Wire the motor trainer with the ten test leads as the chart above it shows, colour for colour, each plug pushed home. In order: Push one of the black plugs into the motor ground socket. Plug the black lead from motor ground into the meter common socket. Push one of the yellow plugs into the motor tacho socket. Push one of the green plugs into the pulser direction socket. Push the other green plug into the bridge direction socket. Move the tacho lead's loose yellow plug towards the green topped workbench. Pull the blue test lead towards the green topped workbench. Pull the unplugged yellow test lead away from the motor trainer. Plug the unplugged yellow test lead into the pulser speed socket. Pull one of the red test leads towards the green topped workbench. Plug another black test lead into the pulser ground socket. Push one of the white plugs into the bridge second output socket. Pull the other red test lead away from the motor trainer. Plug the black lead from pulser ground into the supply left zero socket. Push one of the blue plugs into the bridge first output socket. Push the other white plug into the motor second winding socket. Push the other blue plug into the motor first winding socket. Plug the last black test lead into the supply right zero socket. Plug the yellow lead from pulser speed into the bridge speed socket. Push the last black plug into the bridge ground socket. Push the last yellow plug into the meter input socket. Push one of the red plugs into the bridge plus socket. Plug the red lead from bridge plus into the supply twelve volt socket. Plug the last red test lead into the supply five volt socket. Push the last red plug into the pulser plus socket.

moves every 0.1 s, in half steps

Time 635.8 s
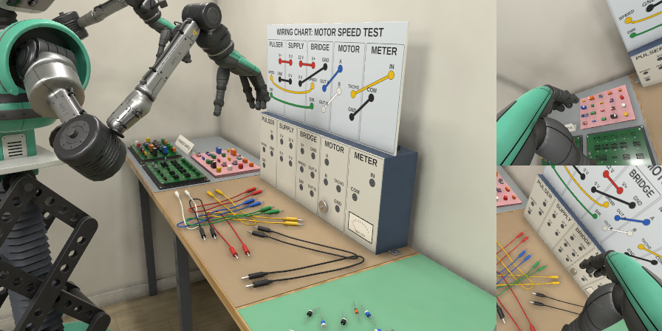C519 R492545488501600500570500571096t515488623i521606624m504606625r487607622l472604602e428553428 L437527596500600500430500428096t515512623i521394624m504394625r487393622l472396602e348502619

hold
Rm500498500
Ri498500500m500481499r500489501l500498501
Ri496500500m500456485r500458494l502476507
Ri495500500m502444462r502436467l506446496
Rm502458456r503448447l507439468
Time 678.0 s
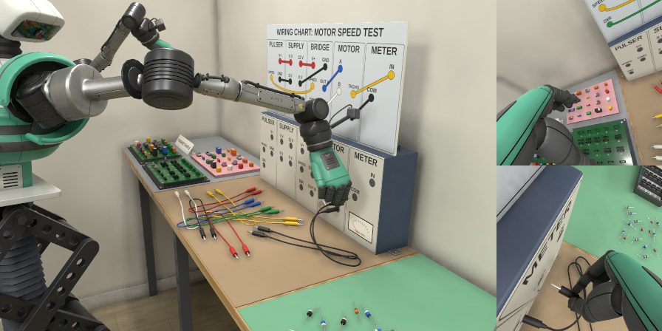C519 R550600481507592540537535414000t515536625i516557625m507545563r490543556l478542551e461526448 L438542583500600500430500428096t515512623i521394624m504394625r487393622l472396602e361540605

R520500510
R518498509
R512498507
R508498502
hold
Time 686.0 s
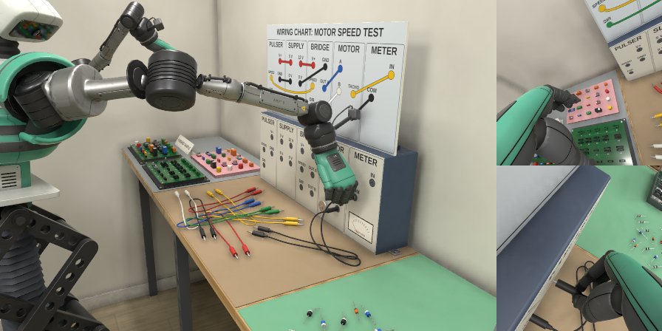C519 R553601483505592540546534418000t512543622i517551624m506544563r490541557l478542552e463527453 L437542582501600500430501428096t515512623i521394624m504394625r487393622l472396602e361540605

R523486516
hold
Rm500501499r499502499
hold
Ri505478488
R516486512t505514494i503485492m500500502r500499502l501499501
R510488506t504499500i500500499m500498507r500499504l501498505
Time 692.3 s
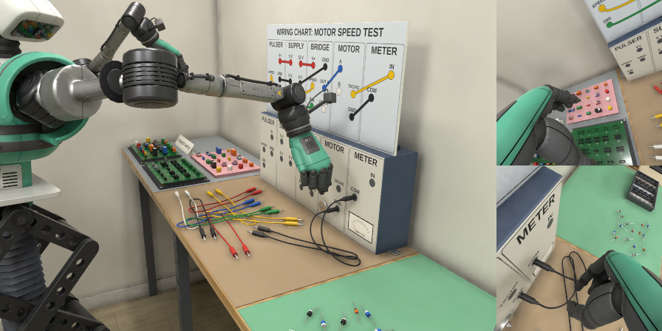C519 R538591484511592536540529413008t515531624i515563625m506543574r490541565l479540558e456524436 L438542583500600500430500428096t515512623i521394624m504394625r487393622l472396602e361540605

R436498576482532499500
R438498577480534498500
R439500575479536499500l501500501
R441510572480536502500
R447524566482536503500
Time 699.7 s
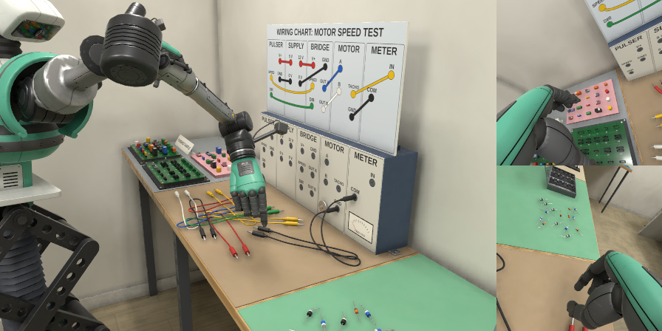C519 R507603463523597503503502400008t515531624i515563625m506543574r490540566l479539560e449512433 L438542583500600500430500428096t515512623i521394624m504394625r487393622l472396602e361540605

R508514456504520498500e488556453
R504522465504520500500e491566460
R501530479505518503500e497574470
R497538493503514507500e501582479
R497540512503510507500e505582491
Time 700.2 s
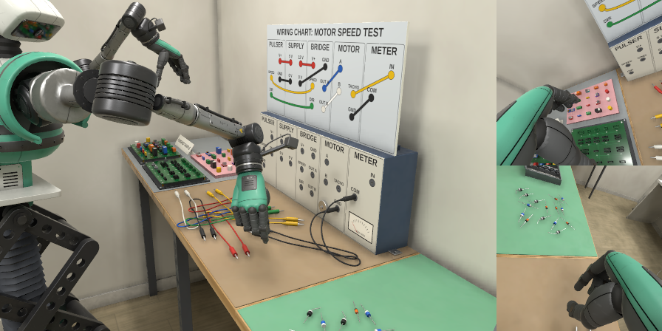C519 R508610456520598504488507401008t515531624i515563625m506543574r490540566l479539560e448529424 L438542583500600500430500428096t515512623i521394624m504394625r487393622l472396602e361540605

R498540531503506507500e510580506
R497536547502502508500e517576519
R500528563500498507500e523570535
R503518576500494504500e524562542
R505508585499492502500e528550551
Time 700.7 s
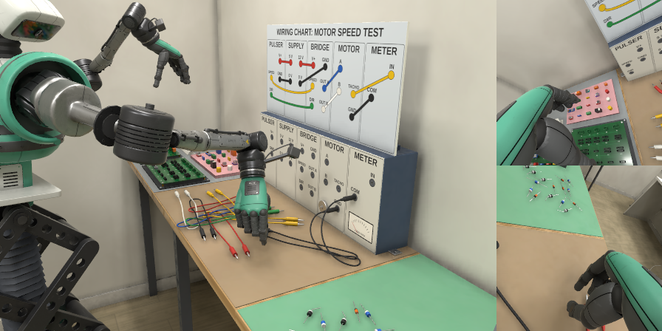C519 R508618471514599505488507401008t515531624i515563625m506543574r490540566l479539560e452547430 L438542583500600500430500428096t515512623i521394624m504394625r487393622l472396602e361540605

R504498586496490500500e530540560
R507486586495488497500e527530560
R507480581495488497500e525520559
R508474572496490495500e523510556
R509474563494490494500e520504549
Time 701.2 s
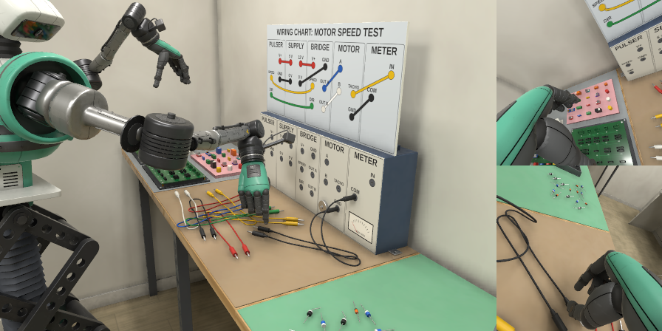C519 R510614491516599502497503400008t515531624i515563625m506543574r490540566l479539560e459554444 L438542583500600500430500428096t515512623i521394624m504394625r487393622l472396602e361540605

R508474553494492494500e515500541
R504478540496494495500e511500532
R502482527498496496500e507498520
R502490513
hold
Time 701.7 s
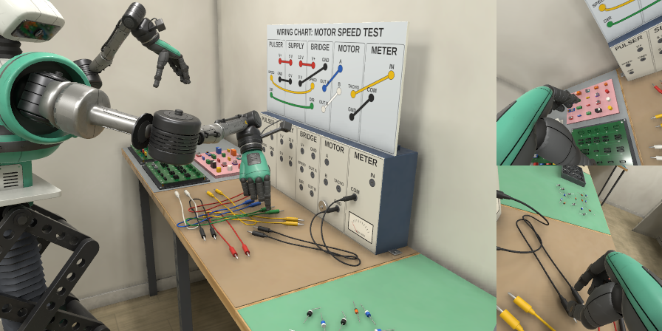C519 R511610499519598500501500400008t515531624i515563625m506543574r490540566l479539560e461554452 L438542583500600500430500428096t515512623i521394624m504394625r487393622l472396602e361540605

hold
R510510511501504498500
R521520524501508498500
R526528534501512498500
R529528534499512497500
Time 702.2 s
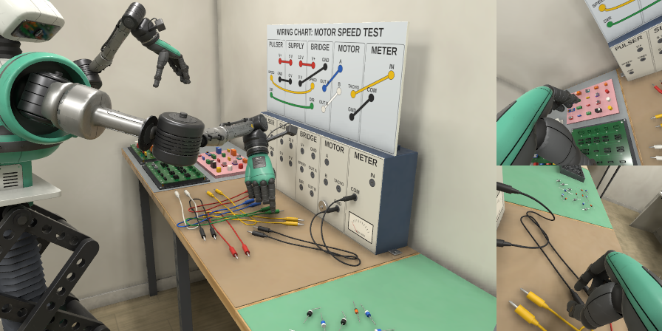C519 R515614503519598499495500400008t515531624i515563625m506543574r490540566l479539560e462557458 L438542583500600500430500428096t515512623i521394624m504394625r487393622l472396602e361540605

R526526530499512497500
R522520525501510498500
R512512514501506498500
R503504507
hold
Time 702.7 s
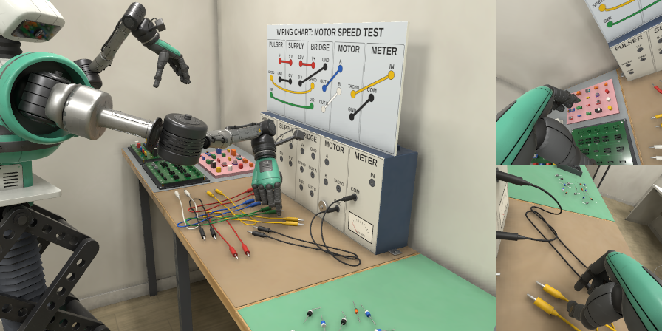C519 R519618508520598498489500401008t515531624i515563625m506543574r490540566l479539560e462559468 L438542583500600500430500428096t515512623i521394624m504394625r487393622l472396602e361540605

hold
R516508493500502500500
R530520488500506500500
R529530490
R519534495500504500500
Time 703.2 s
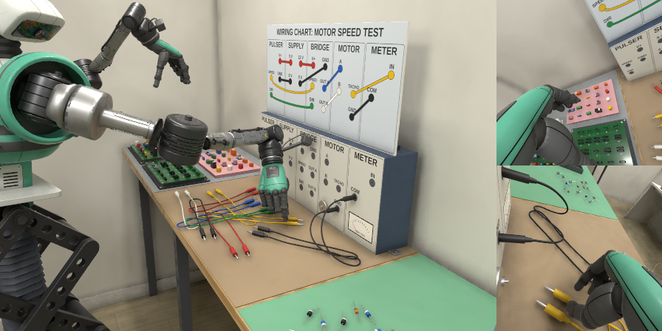C519 R524623506520598497486500401008t515531624i515563625m506543574r490540566l479539560e462560471 L438542583500600500430500428096t515512623i521394624m504394625r487393622l472396602e361540605

R508532498
R501524498
R498512499
R500504500
R500502500
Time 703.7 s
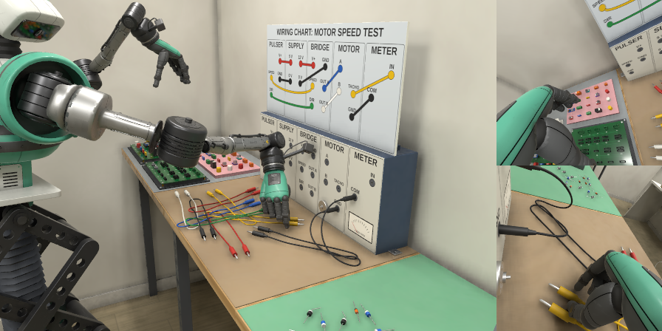C519 R524627506520598497485500401008t515530624i515563625m506543574r490540566l479539560e462562473 L437542583500600500430500428096t515512623i521394624m504394625r487393622l472396602e361540605

hold
hold
Rt500504500i501495500
hold
Ri501495500
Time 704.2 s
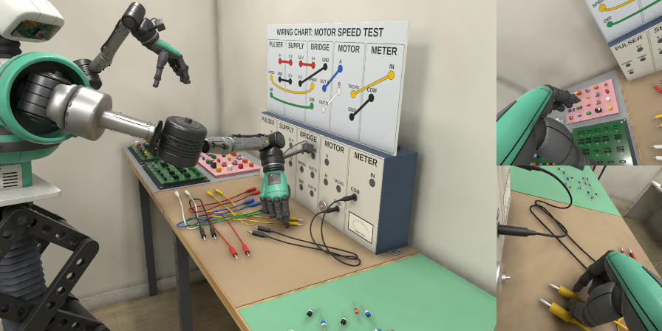C519 R524626505520598497485500401004t515533624i516561626m506543574r490540566l479539560e462562473 L437542583500600500430500428096t515512623i521394624m504394625r487393622l472396602e361540605

Rt500503500i501493499
Rt500503500i501493499
Rt500503500i501493499
Rt500501500i500496499
Rt500505498i501492497m500500498r500500498l500500498
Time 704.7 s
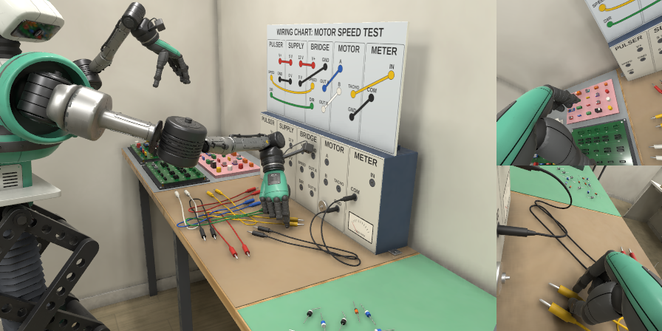C519 R524626505520598497485500401001t515535624i516558626m506543574r490540566l479539560e462562473 L437542583500600500430500428096t515512623i521394624m504394625r487393622l472396602e361540605

Rt500507498i501491497m500500497r500500497
Rt501508497i502491497m500500497l500500497
Rt501508498m500500497r500500497
Rm500500497r500500497l501500498
Ri501491497m500500497r500500497l501501498
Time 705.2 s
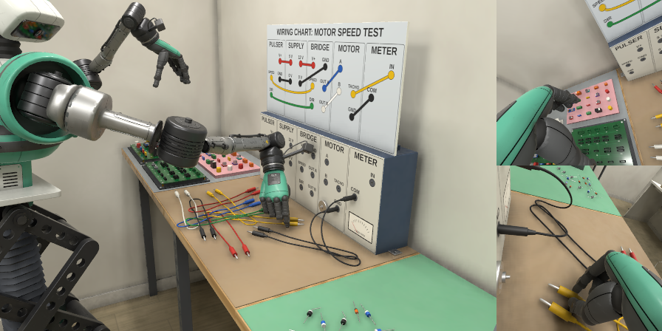C519 R524627506520598497485500401000t515536624i517557626m507544570r490540562l479539556e462562473 L437542583500600500430500428096t515512623i521394624m504394625r487393622l472396602e361540605

hold
Rm500500497r500500497l500500498
hold
Rm500500497r500501498l500500498
Rt501509497i501490497m500500497r500501498l500501498
R500500500m500501498
Rm500501498r499501499
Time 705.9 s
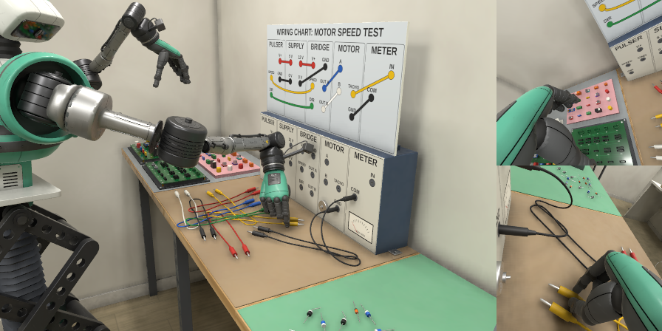C519 R524626505520598497485500401000t515536624i516557626m507544564r490541557l479541552e462562473 L438542583500600500430500428096t515512623i521394624m504394625r487393622l472396602e361540605

R500498500r499501499l500501499
R500496500
R500494500t501507498i501492497r500502499
R500490500t501504499i501495498m500500501r500501500l500500501
R500484500m500500502r500500502l501499502
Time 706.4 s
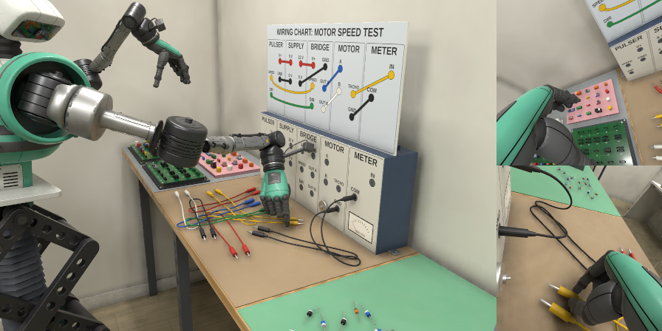C519 R524626506520598497485500401001t515535624i516557626m507545563r490542556l478542551e462562473 L438542583500600500430500428096t515512623i521394624m504394625r487393622l472396602e361540605

R500474500t501505499m500499503
R500460500i501495499m500499503r500499502l501499502
R500448500503496499500e508474479
R499436497507488500500
R499428495514478499500
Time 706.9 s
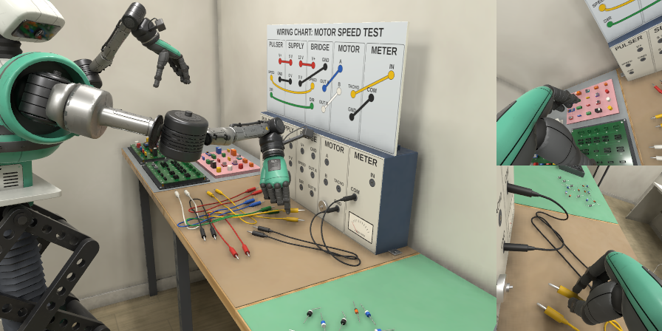C519 R524617506521598499487502401000t515535624i516557626m507544567r490541559l479540554e463557468 L438542583500600500430500428096t515512623i521394624m504394625r487393622l472396602e361540605

R500424496519472500500m500500501r500500501l500500501
R504424489522468499500t501506498i501493498
R512428477521466501500t501507498i501492497m499500500r500501500l501500500
R519444460521466501500t501508498m500500498r500501499l500500499
R530466446521466503500t501509497i501491497r500501498l500501498
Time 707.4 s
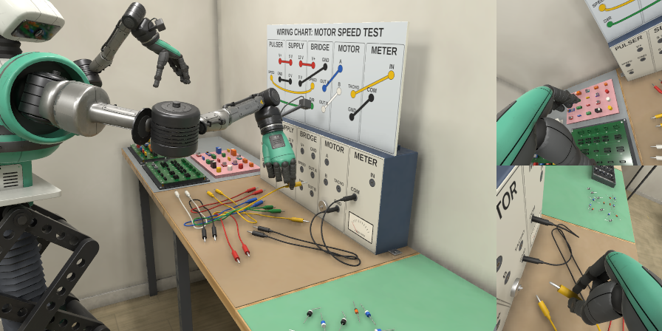C519 R526597502518596523517520403000t515535624i516557626m506544567r490542559l479540554e462549450 L438542583500600500430500428096t515512623i521394624m504394625r487393622l472396602e361540605

R536486435521466503500t501510497i501491497m500500497r500501497
R542498434520468505500m500501498l500501498
R540512449516474505500m500501498
R535524477511486502500
R523528500
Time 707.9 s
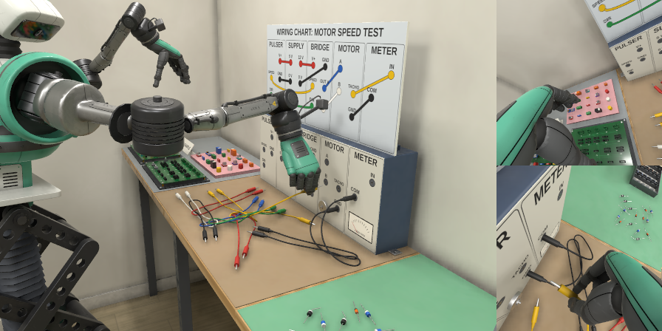C519 R535597489507591540538535414000t515536624i516557626m507545564r490543557l478542552e457545437 L438542583500600500430500428096t515512623i521394624m504394625r487393622l472396602e361540605

R512518507t501508498i501492498m500500499l500500499
R503504502498500499500t501505499i501495499m500499500l501500500
Rt501504499m500499502r500499501l501499501
R498498499m500499503r500499502l501499502
Rm500500503r500499503l500499503
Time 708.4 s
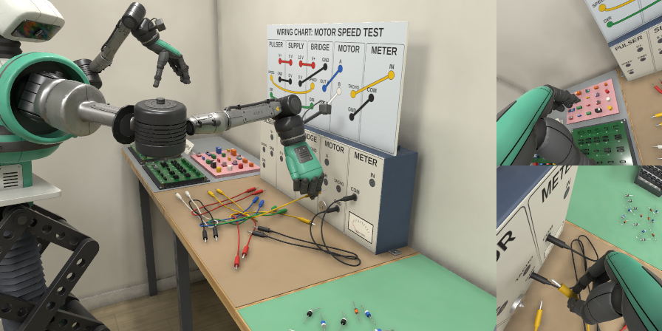C519 R537600490507591540538534414000t516535624i516557626m507544565r490542558l479541552e458546439 L438542583500600500430500428096t515512623i521394624m504394625r487393622l472396602e361540605

Rt500505498m500500502
Rt499502499i500497499m500500502
Rt499503500i500496499m500500501
Rt499500501i500498500m500500507r500499506l501499505
Rt499501501
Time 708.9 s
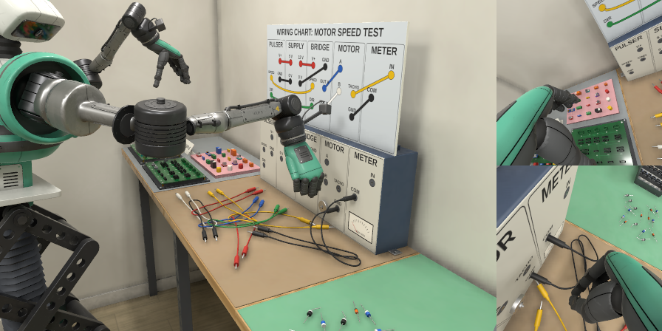C519 R537600490507591540538534414000t516539624i517552625m507544569r490541561l478540555e458546439 L438542583500600500430500428096t515512623i521394624m504394625r487393622l472396602e361540605

R500500500t499503500i500499500r500499505
R506500501500498500500t500504500
R518504506499494497500t500502499i500498499
R518502506t501504499i501495499m500500498r500500499l500500499
R510502503m500500497r500500497l500500497
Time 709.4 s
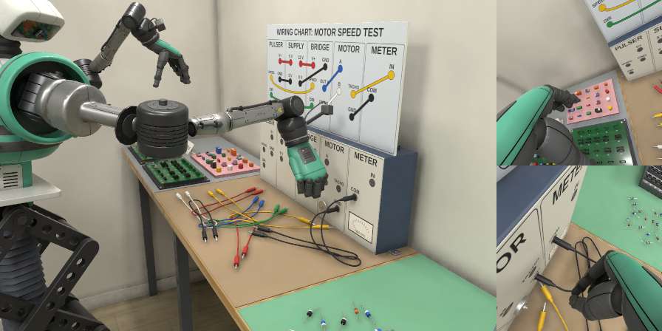C519 R539600491507591540541534415000t515540624i516552626m507544574r490540566l479539559e458547441 L438542583500600500430500428096t515512623i521394624m504394625r487393622l472396602e361540605

Rt500504499m500500497
Ri501495498m500500497r500500497
R498496499l500500499
R491488495t500502499i500499499m500500499r500501500
R485478494500502500500t500495500i499506500m500500503r500500502l500500502
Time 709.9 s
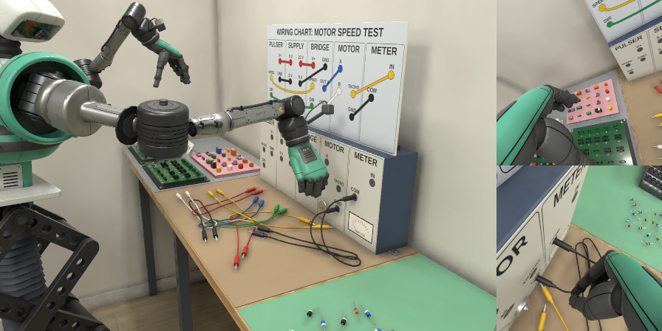C519 R539600491507591540541534415000t515540624i517552625m507544569r490540562l479539556e458547440 L438542583500600500430500428096t515512623i521394624m504394625r487393622l472396602e361540605

R488472493t500491500i498511500m499500505r500501503l501499503
R495472497r500500502
R498480499m500500502r500500502l500500502
R500492500
hold
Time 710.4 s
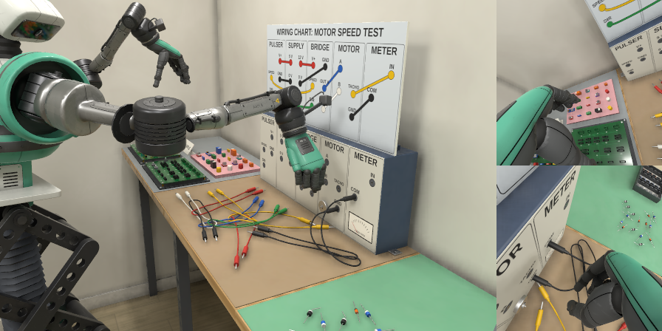C519 R538594490508592540540534415007t515531624i515562625m506544574r491540566l479539560e458545439 L438542583500600500430500428096t515512623i521394624m504394625r487393622l472396602e361540605

hold
R482508515498504499500
R465518531495508492500
R467532536488516486500
R483542529483522478500
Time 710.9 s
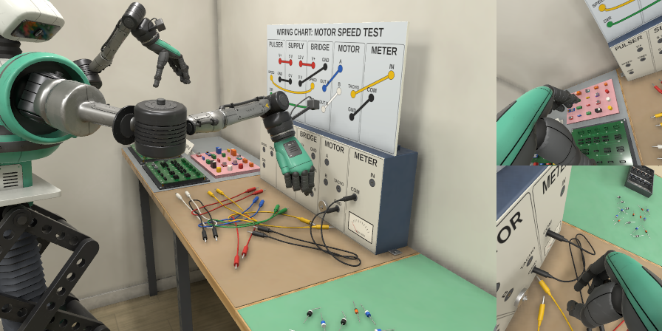C519 R533598494515592535536528411007t515531624i515562625m506544574r491540566l479539560e458547439 L438542583500600500430500428096t515512623i521394624m504394625r487393622l472396602e361540605

R498552522481524477500
R509554517479524476500
R513554513478524478500
R513554513478522478500
R513552513484516484500
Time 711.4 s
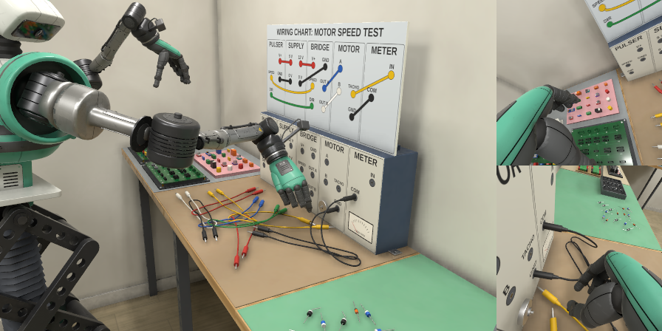C519 R536613498540591511519503402007t515531624i515562625m506544574r491540566l479539560e461556451 L438542583500600500430500428096t515512623i521394624m504394625r487393622l472396602e361540605

R514550511492510490500
R509530505
R502512501498502499500
hold
hold
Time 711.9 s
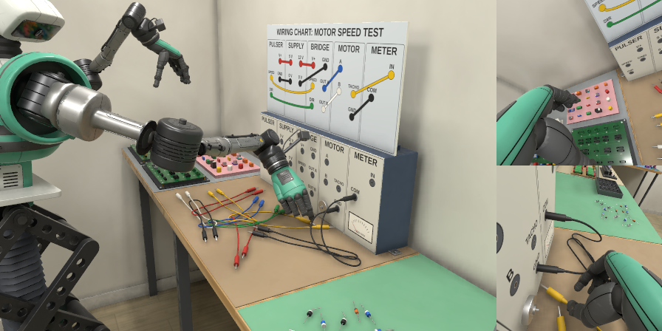C519 R538618499542590507516500401007t515531624i515562625m506544574r491540566l479539560e461560457 L438542583500600500430500428096t515512623i521394624m504394625r487393622l472396602e361540605

hold
hold
R515506502501512494500
R529514506501526487500
R529526510502528485500e503516562
R521532508501522487500e499514556
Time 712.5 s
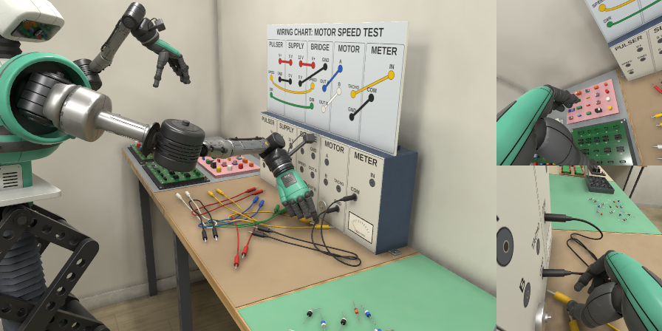C519 R542621500549587502503500400007t515531624i515562625m506544574r491540566l479539560e461562466 L438542583500600500430500428096t515512623i521394624m504394625r487393622l472396602e361540605

R510532503501514491500
R503528499
R499518497i500501500
hold
hold
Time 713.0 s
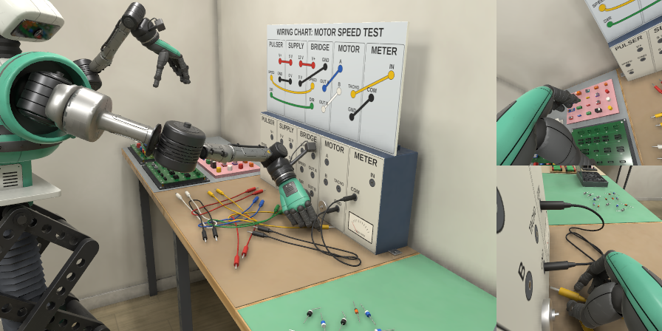C519 R544626500552585499496501400007t516531624i515562625m506544574r491540566l479539560e461564471 L437542583500600500430500428096t515512623i521394624m504394625r487393622l472396602e361540605

hold
Rt499505500i500496500
R500502500
R500504500i500495500
Rt499506500i501495500
Rt499506499i501495500
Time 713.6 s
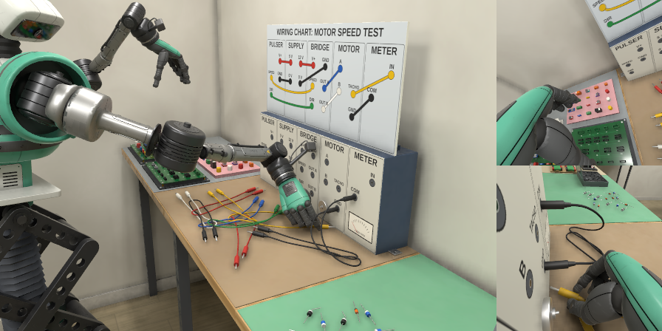C519 R544626500553585499496501400002t516534625i516558626m507544574r491540566l479539560e461564471 L437542583500600500430500428096t515512623i521394624m504394625r487393622l472396602e361540605

Rt499507500i500500499
Rt499505498i500496498
Rt499510496i501492497m500500497r500500498l501500498
Ri501491497r500500497
Ri501492498m500500497l501500497
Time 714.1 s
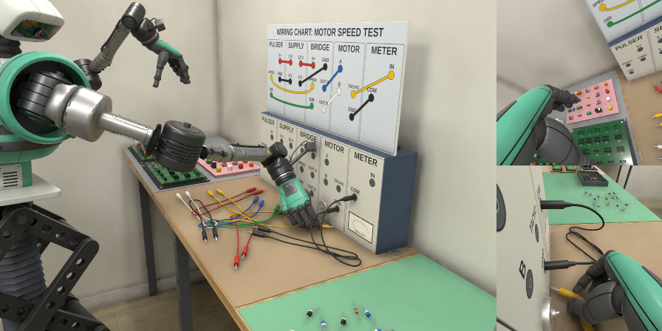C519 R544626500553585499496501400000t516535625i516557625m507544573r491540565l479539559e461564471 L437542583500600500430500428096t515512623i521394624m504394625r487393622l472396602e361540605

Rm500500497r499500497l501500497
Rm500500497r499500497
Rm500500497l500500498
Rm500500497r500500497l500500498
hold
Rm500500497r500501497l500501498
hold
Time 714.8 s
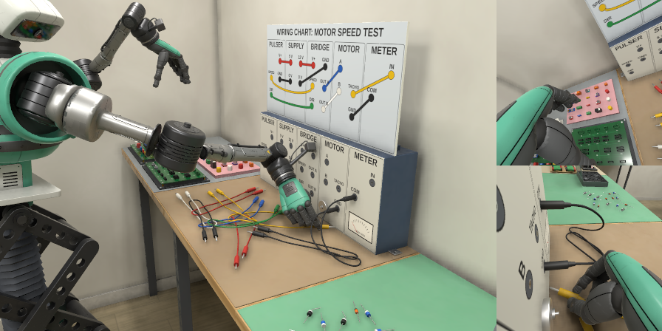C519 R544626500553585499496501400000t516535624i516556625m507544567r490540559l479539554e461564471 L437542583500600500430500428096t515512623i521394624m504394625r487393622l472396602e361540605

R501502498
R501500498m500501498r500501499l500501499
R493500496
R481500493
R471500490499494502500t500508498i501494498r500501499
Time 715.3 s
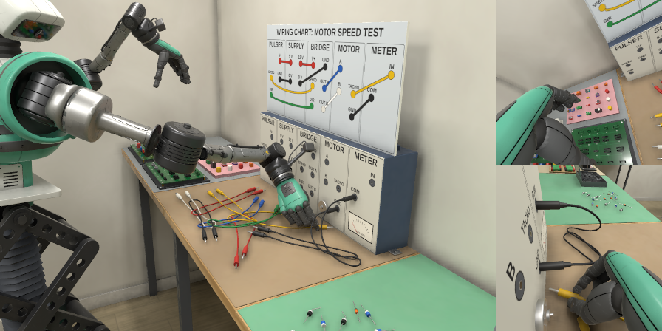C519 R542626499552585499497501400000t516536624i516556625m507545564r490542557l478541552e461564469 L438542583500600500430500428096t515512623i521394624m504394625r487393622l472396602e361540605

R468500488499484506500i501493498
R465500484499474509500
R463498485500470512500t499509497i501492497
R463500485499468513500
R464500486497468512500
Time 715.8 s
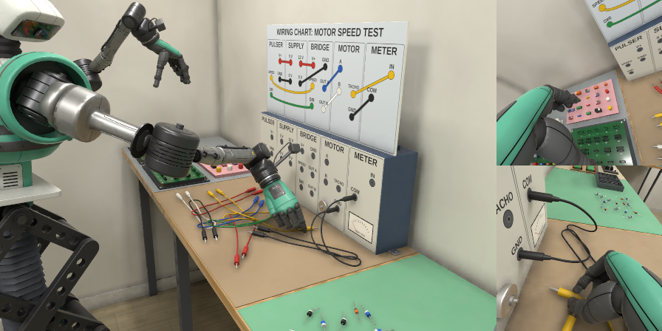C519 R533626496544589509520500402000t516536624i516557625m507545564r490542557l478541552e460561453 L438542583500600500430500428096t515512623i521394624m504394625r487393622l472396602e361540605

R466498487498470511500t499506498i501495498m500499501
R469498489497474510500t499505499r500500501l501500501
R479500492499482506500t499504499i501495499m500499502r500500502
R490500497m500499503r500499503l501499502
R497500501499498502500t500505499
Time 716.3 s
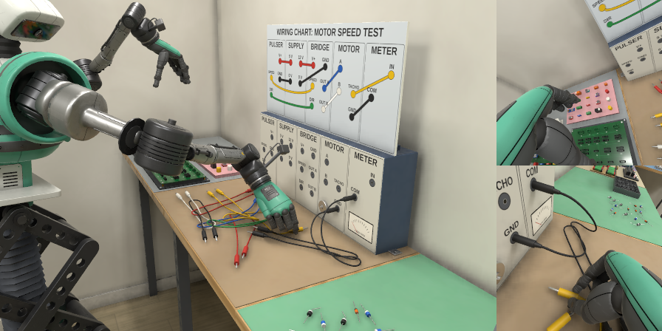C519 R527626494538592515536500407000t516535625i516557626m507544566r490542558l479541553e458557444 L438542583500600500430500428096t515512623i521394624m504394625r487393622l472396602e361540605

R500500500
hold
hold
Rt500502499i500498499
Rt500499500i500501500
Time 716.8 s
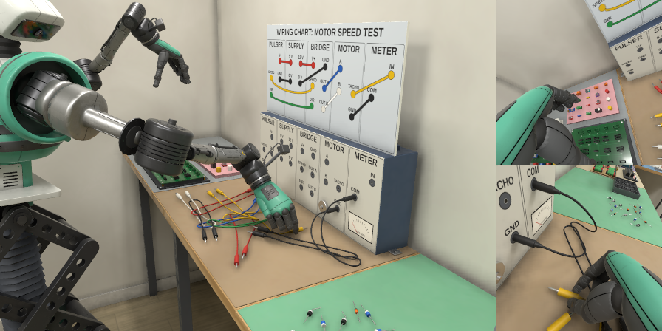C519 R527626494537592514536500407000t516535625i516557626m507544567r490541560l479540554e458557444 L438542583500600500430500428096t515512623i521394624m504394625r487393622l472396602e361540605

Rt500499500i500502500
Rt500498500i500502500
Rt500497500i500503500
Rt499495500i499505500
Rt499495500i499504500m500500502r500500502l500500502
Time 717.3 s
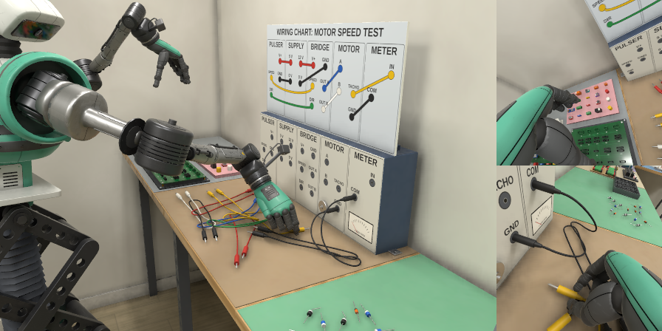C519 R527626494537592514536500407005t516532624i516562626m507544567r490541560l479540554e458557444 L438542583500600500430500428096t515512623i521394624m504394625r487393622l472396602e361540605

Rt499495500m500500505l500498503
Rt499496500
Rm500499503r500500502l500499502
R500498500m499500502l500500502
Rt499499500m499500502r500500502
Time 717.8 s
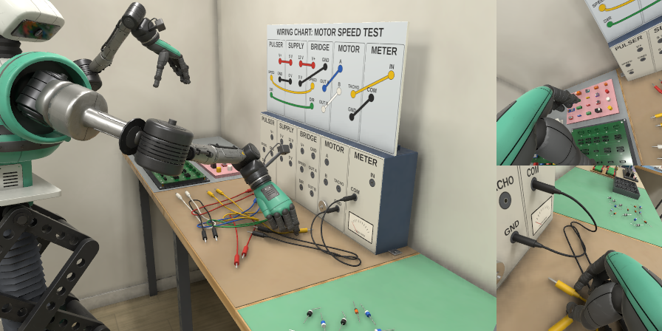C519 R527626494537592514536500407010t515528624i515563626m506543573r490541563l478538558e458557444 L438542583500600500430500428096t515512623i521394624m504394625r487393622l472396602e361540605

R500492500t499500500r500500502
R500484500t500502500i500499500l500501501
R500466500500504504500r500500502
R502452501497508510500r500499501
R503442502494514518500t500501500r500499501
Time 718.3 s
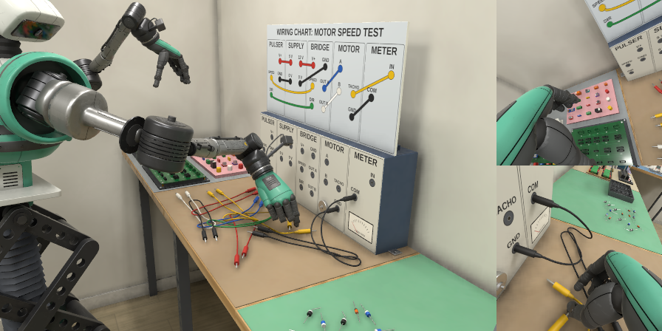C519 R527619494533594512532500405008t515530624i516563626m506543574r490541565l478539559e458556444 L438542583500600500430500428096t515512623i521394624m504394625r487393622l472396602e361540605

R502444504493518524500e516490535
R489462503493520528500
R476484505493520528500
R476516505493516524500
R489534503495512516500
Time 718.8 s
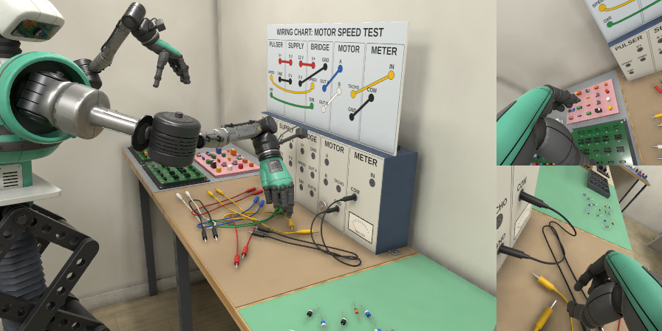C519 R523615495513599502517500401007t515530624i516563626m506543574r490540566l478539559e461555452 L438542583500600500430500428096t515512623i521394624m504394625r487393622l472396602e361540605

R497532501
hold
hold
hold
hold
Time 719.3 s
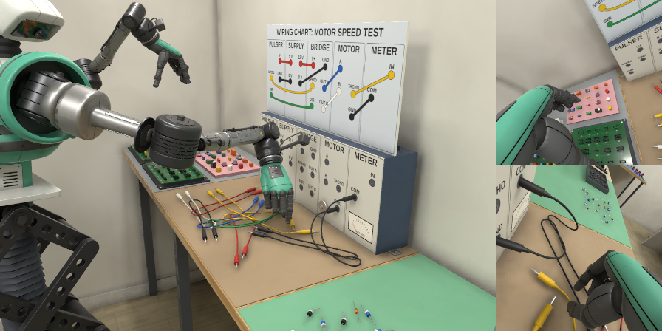C519 R523618495511599502515500401007t515530624i516563626m506543574r490540566l478539559e461557455 L438542583500600500430500428096t515512623i521394624m504394625r487393622l472396602e361540605

hold
R516504496500506496500
R533510492501514491500
R543516491503516488500
R542520492503516488500
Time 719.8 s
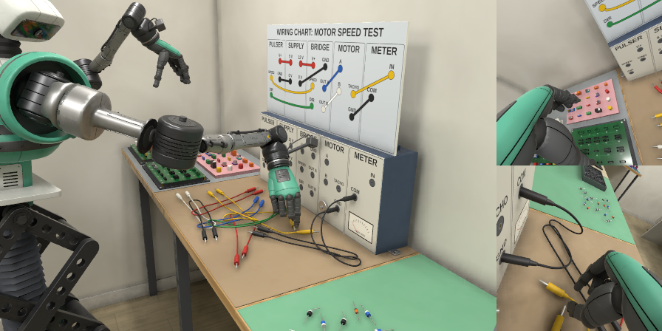C519 R529620494517598501506500400007t515530624i516563626m506543574r490540566l478539559e462558458 L438542583500600500430500428096t515512623i521394624m504394625r487393622l472396602e361540605

R530526492
R515530498
R505528499
R501522498
hold
